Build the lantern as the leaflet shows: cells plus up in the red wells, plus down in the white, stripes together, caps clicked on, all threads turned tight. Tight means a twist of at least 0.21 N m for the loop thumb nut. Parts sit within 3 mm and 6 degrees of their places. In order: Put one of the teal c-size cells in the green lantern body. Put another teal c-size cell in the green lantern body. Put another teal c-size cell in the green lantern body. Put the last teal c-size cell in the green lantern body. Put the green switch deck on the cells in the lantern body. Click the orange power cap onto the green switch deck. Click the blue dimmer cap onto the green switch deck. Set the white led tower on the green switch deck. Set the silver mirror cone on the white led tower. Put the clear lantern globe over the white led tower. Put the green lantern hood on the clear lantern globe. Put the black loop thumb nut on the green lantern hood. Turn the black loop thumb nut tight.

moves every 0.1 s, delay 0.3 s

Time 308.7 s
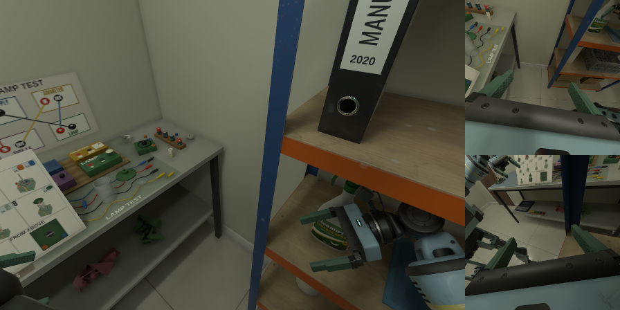C535 R541610321410543504508507599110e599609245 L408608300559553561571504429110e394601195

hold
B499502500
B495506500
B491511500
B486516500
B482522500
B479526499
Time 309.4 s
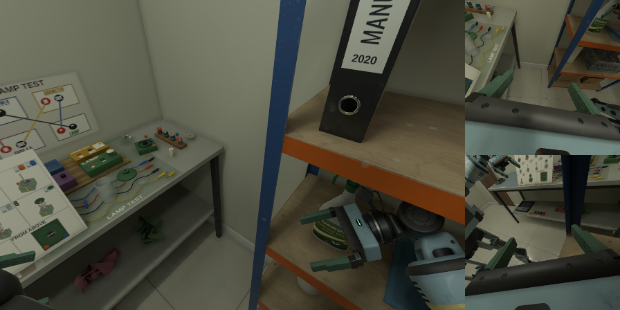C535 R541610320410543504508507599110e599609245 L407608300559553561571504429110e394601195

B476529499
B474532499
B472534500
B471535500
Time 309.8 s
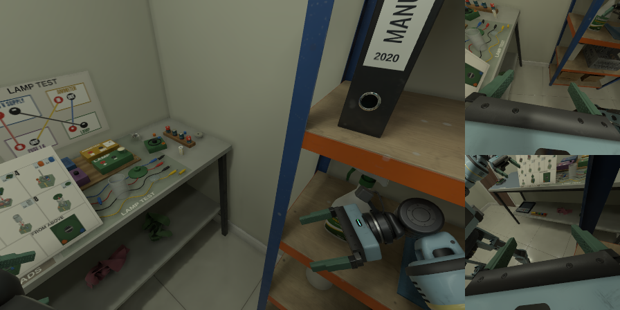C535 R541610321410543504508507599110e601609245 L408608300559553561571504429110e396601195

B471536499
B472535499
B473533500
B475530500
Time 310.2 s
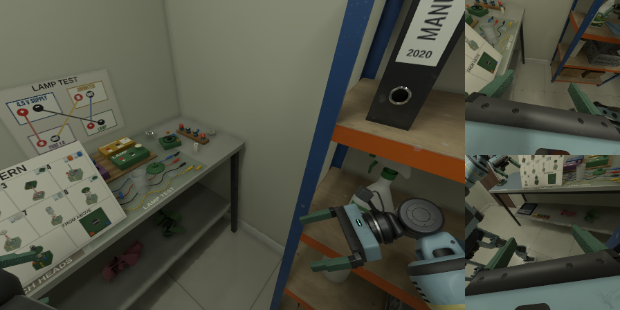C535 R541610321410543504508507599110e601609246 L408608300559553561571504429110e396601196

B477527499
B481523499
B485519500
B489514500
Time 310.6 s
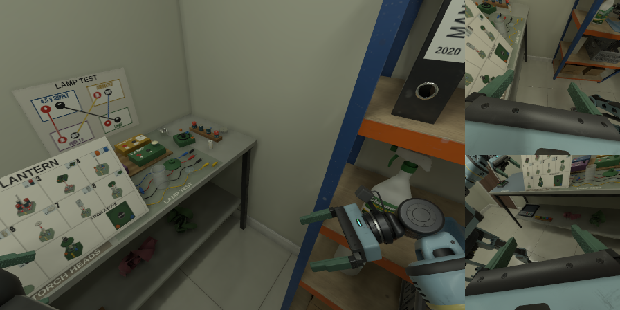C535 R541610321410543504508507599110e601609246 L408608301559553561571503429110e396601196

B493508500
B497503501
B500500506
B501500515
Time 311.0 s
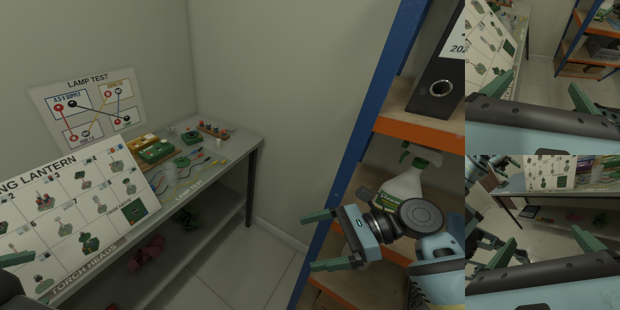C535 R541610321410543504508507599110e600609245 L408608301559553561570503429110e395601195

B502501525
B502501535
B502501544
B502502552
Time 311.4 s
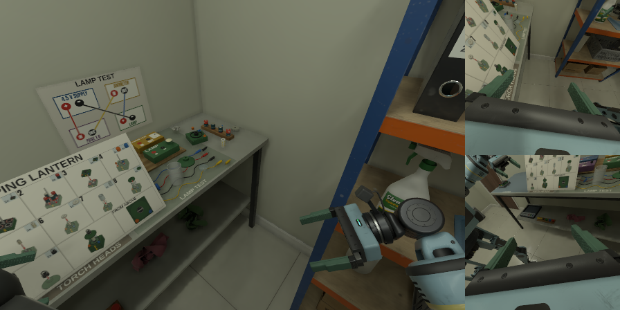C535 R541610321410543504508507599110e599609244 L408608300559553561571504429110e393601196

B503502560
B503502566
B503502571
B504502575
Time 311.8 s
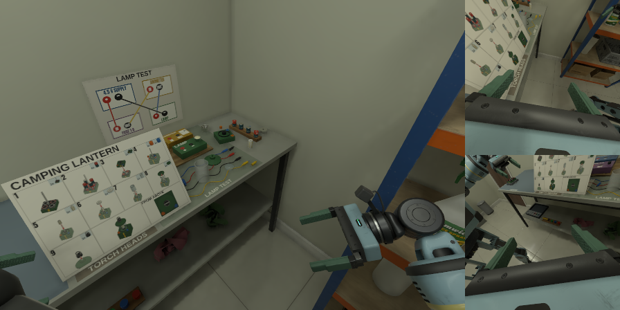C535 R541610321410543504508507599110e599609242 L408608300559553561571504429110e393601197

B504501578
B504501579
B504502579
B504502577
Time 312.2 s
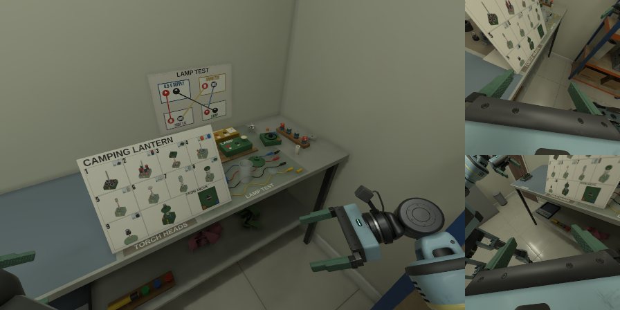C535 R541610321410543504508507599110e600609242 L408608300559553561571504429110e393601198

B504502575
B504502571
B503502566
B503501560
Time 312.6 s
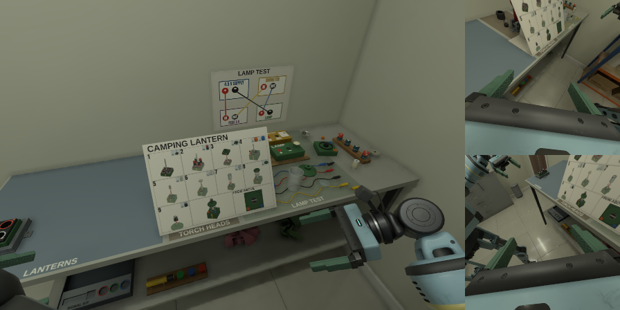C535 R541610321410543504508507599110e600609242 L408608300559553561571503429110e394601197

B503501553
B502501545
B502501536
B501501526
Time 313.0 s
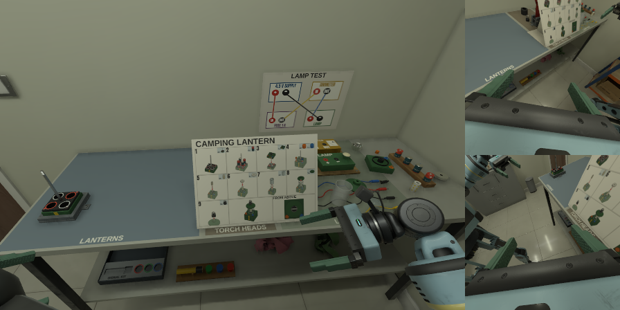C535 R541610321410543504508507599110e600609242 L408608300559553561571504429110e394601197

B501501516
hold
hold
hold
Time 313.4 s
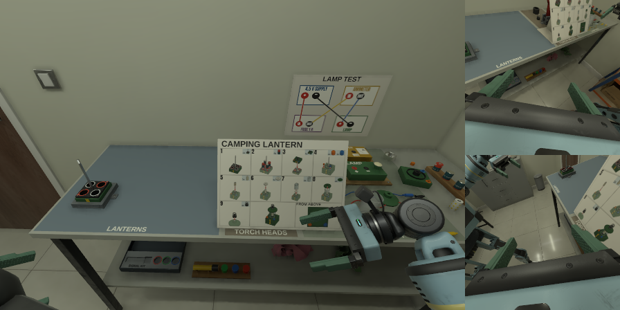C535 R541610321410543504508507599110e599609244 L408608300559553561571504429110e394601195

hold
hold
hold
hold
R501501501
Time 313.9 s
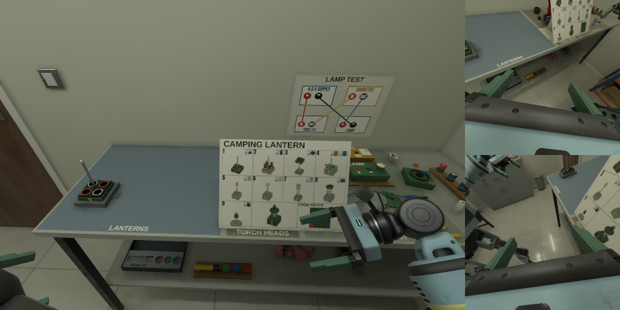C535 R541610321410543504508507599110e599609245 L408608300559553561571504429110e394601195

R502502503502501498500
R503504504503502497500
R504505506504503496500
R506507508505504495500
R508508510506504494500
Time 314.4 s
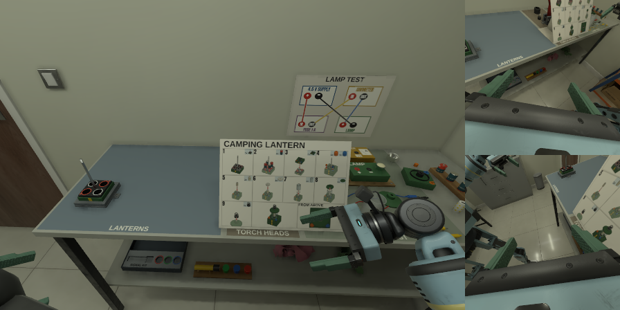C535 R542610321411545506509505599110e599609245 L408608300559553561571504429110e394601195

R510509511507505493500
R512509513508506492500
R515510514510506491500
R517510516511506489500e502501495
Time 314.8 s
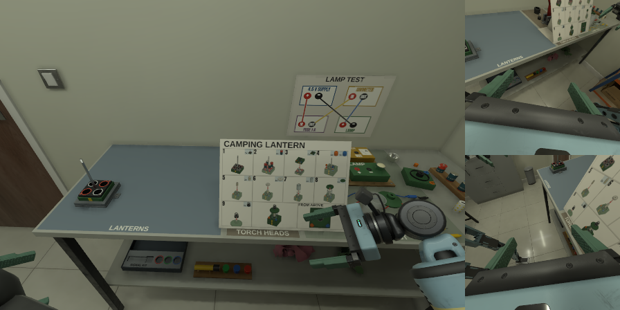C535 R545614325415551515515496599110e600608244 L408608300559553561571504429110e394601195

R520510517512506488500e502502495
R522509519513507486500e504501495
R526508519514507485500e506500494
R528504519516506484500e506500493
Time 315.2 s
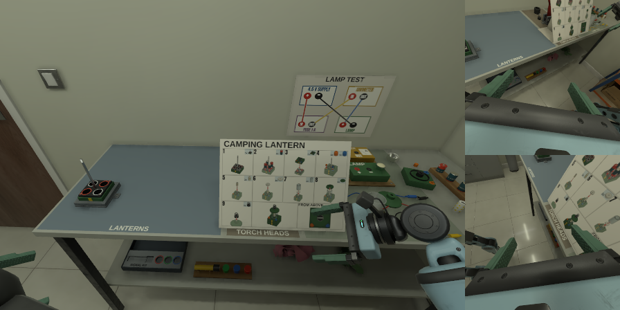C535 R551618332425559531522478595110e602609242 L408608301559553561571504429110e394601195

R531504517515507483500e506500491
R532502515515508482500e506501490
R534500513514509482500
R535500510513509482500
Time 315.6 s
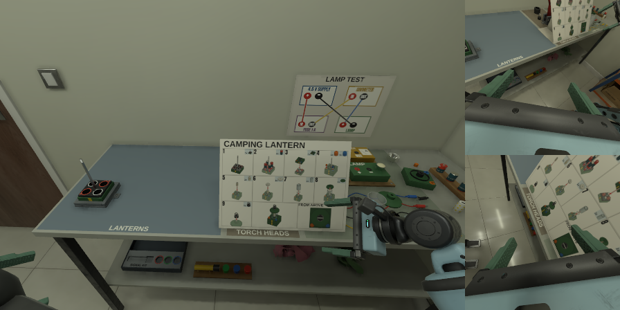C535 R563621340444565552523452585110e604609239 L408608300559553561571504429110e394601195

R535496508513509482500
R535492506514509482500
R534488504514508482500e507501485
R533484502515507481500e508499484
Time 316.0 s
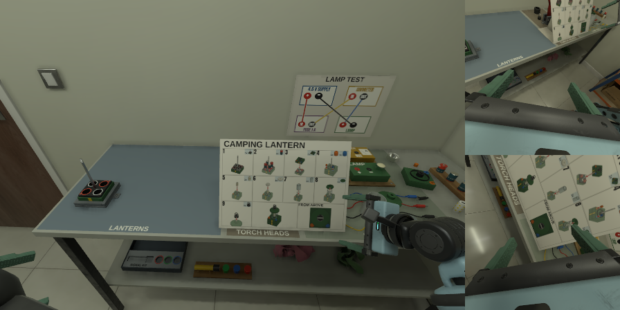C535 R578621346470564571517430569110e607609234 L408608300559553561571504429110e394601195

R529480500516506480500e508500484
R525475498517505479500e507500484
R521472496517503478500e507500484
R516467494517501477500e507498484
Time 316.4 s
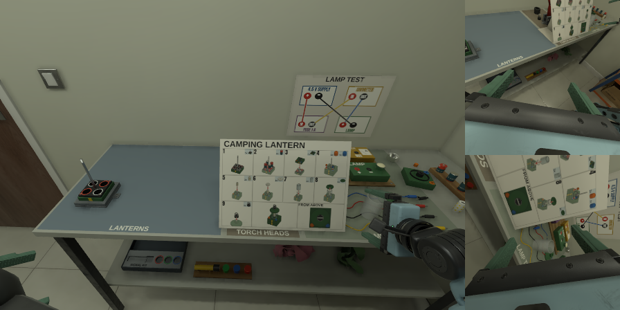C535 R593615347496550586501414550110e610609228 L408608301559553561571504429110e394601195

R512465493517500475500e507498485
R507457494519497471500e506498487
R502452494520495466500e506498489
R496449493520495461500
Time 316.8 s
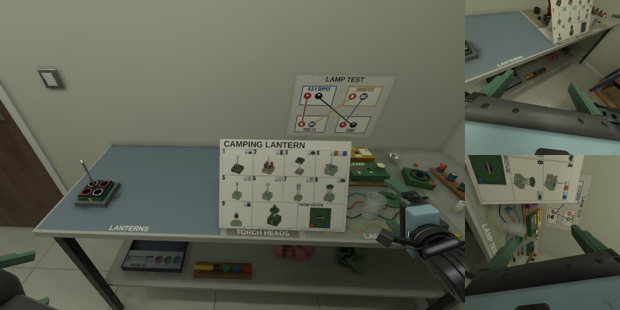C535 R601602345512525596472408527110e614609221 L408608301559553561571504429110e394601195

R490451490519494458500
R484455487518494456500
R478462485516495455500
R474471484515496455500
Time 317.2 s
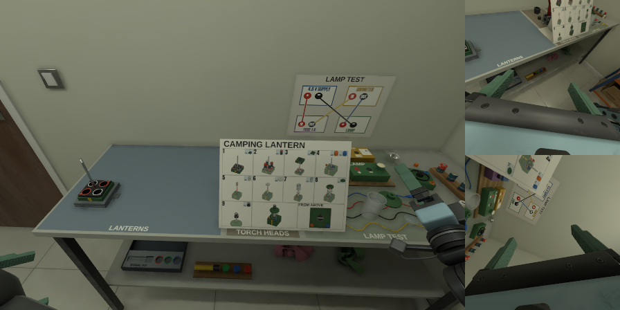C535 R601580342508489599426433499110e616607216 L408608300559553561571504429110e394601195

R471479483515496454500
R470489483513496454500
R470497483512496454500
R472505484511496455500e504495493
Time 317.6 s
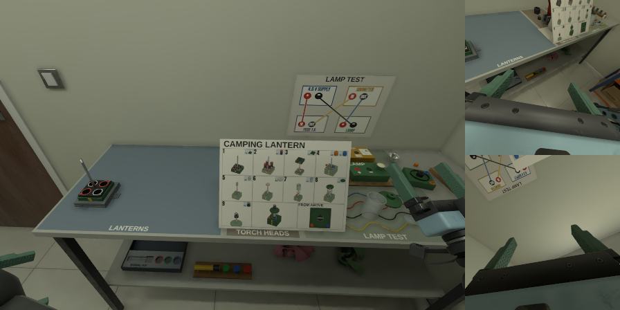C535 R591565335485467593401498483110e619605212 L408608300559553561571504429110e394601195

R475513486509497456500e503496494
R480519487508498456500e504496494
R485524489507498456500e505496494
R491527490506498457500e505495495
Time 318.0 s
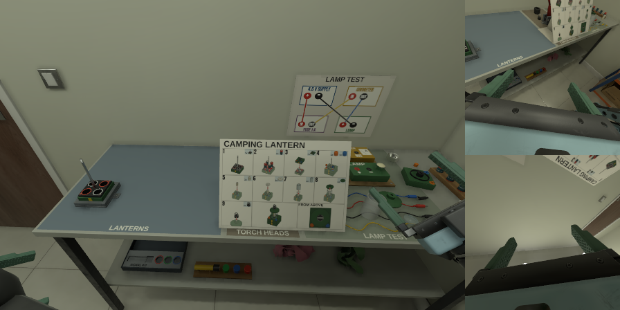C535 R578565328457471585425565484110e622603209 L408608301559553561571504429110e394601195

R497529491504498459500e504494494
R503531492503498460500e504495494
R509531494503499461500e504494495
R515531495501500463500e504495495
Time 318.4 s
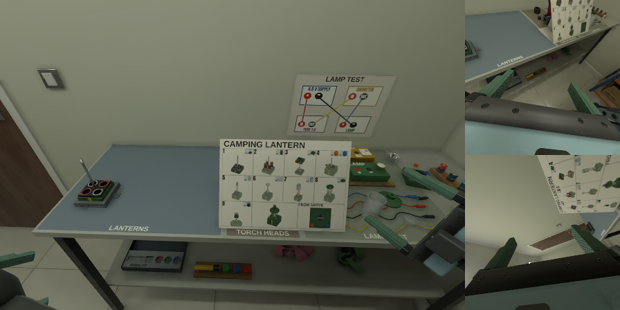C535 R573576322444496582482598492110e624601206 L408608300559553561571504429110e394600195

R519526495500500465500e504495496
R522525495499500466500e504495496
R525522495499501468500e504495496
R528519495499501470500e503496495
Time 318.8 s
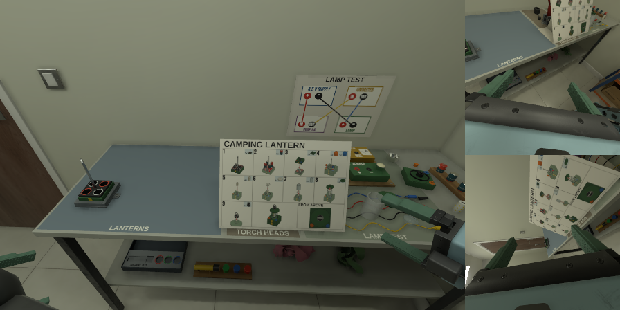C535 R577589320450526582540592496110e625599204 L408608301559553561571504429110e394601195

R529517494498502473500e503496496
R529512494497502475500e503496497
R528509495497502476500e502497498
R527506495497503478500e502496498
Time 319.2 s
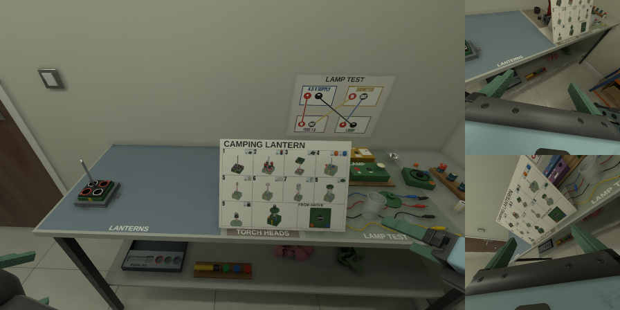C535 R589599318468547583578563494110e627596202 L408608300559553561571504429110e394601195

R525506494497503481500e502497497
R524504494497502483500e502498497
R522502495497502485500e501498498
R519500495498502487500e501498499
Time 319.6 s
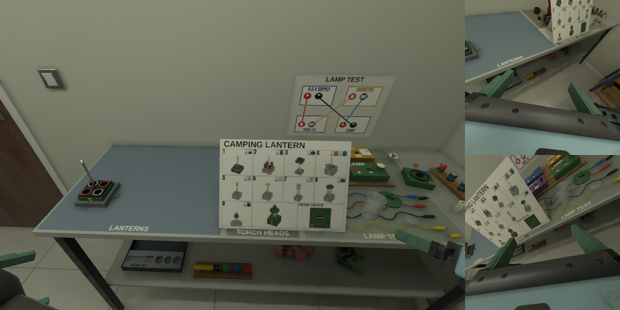C535 R601603315490558581594532489110e628595201 L408608301559553561571504429110e394601195

R516500496498502489500e501498499
R512500496498502491500e501499500
R510498497499502493500e500499500
R507501498499501495500
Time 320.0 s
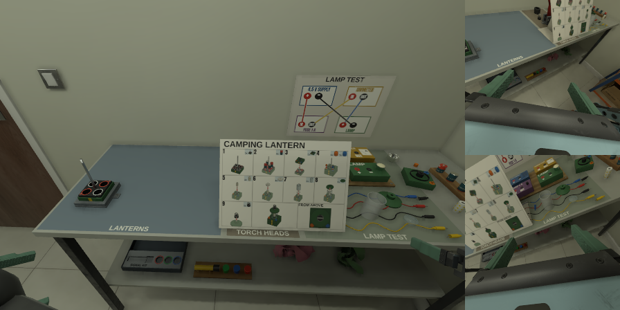C535 R610604313506561579598510485110e629593199 L408608300559553561571503429110e394601195

R504499499
hold
R501500500500501500500
hold
